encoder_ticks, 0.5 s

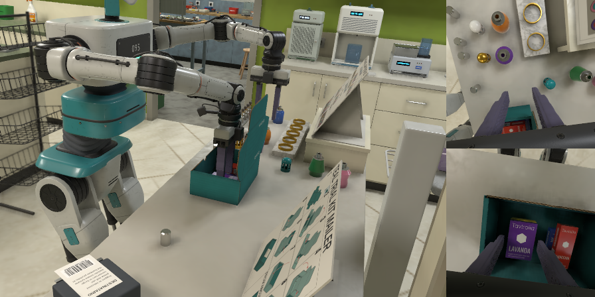R joints 94 11 -109 85 -84 72 -106, 464 -17 859, 0 0 -100, 2 100 0, 70. L joints 103 43 -100 86 99 -90 -50, 522 257 985, 0 0 -100, 100 -3 0, 49. Torso joints 367. Base. Camera 764 -1118 1415, -25 89 -38, 95 30 8
3118,2177,809,3017,1088,2872,838,70,3218,2543,913,3022,3176,1028,1476,49,367,0,0,2048

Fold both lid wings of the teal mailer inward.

3216,2273,830,3116,1153,2920,994,70,3192,2409,924,2832,3179,1023,1421,49,367,0,0,2048
